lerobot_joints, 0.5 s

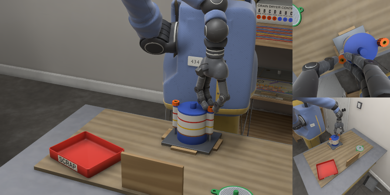R joints 144 14 -119 119 -53 39 -34, 579 45 172, 1 0 -100, -66 -75 0, 13, tips 0 -19 176, 15 16 178, -15 17 178. Torso joints 448. Base. Camera 2093 104 874, -90 -17 -41, -18 98 -1
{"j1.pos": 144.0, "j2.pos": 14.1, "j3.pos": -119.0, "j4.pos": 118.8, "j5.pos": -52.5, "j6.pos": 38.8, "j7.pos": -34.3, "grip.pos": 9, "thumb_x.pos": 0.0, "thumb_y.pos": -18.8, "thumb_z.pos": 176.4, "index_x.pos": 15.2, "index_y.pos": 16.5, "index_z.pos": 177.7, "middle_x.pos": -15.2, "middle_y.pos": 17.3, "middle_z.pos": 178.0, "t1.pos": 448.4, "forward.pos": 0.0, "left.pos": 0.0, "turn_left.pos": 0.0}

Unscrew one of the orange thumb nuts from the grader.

{"j1.pos": 148.0, "j2.pos": 11.9, "j3.pos": -124.2, "j4.pos": 119.5, "j5.pos": -45.0, "j6.pos": 40.1, "j7.pos": -88.4, "grip.pos": 0, "thumb_x.pos": 0.0, "thumb_y.pos": -4.0, "thumb_z.pos": 170.6, "index_x.pos": 15.2, "index_y.pos": 7.5, "index_z.pos": 174.2, "middle_x.pos": -15.2, "middle_y.pos": 5.0, "middle_z.pos": 173.5, "t1.pos": 448.6, "forward.pos": 0.2, "left.pos": 0.1, "turn_left.pos": 0.0}
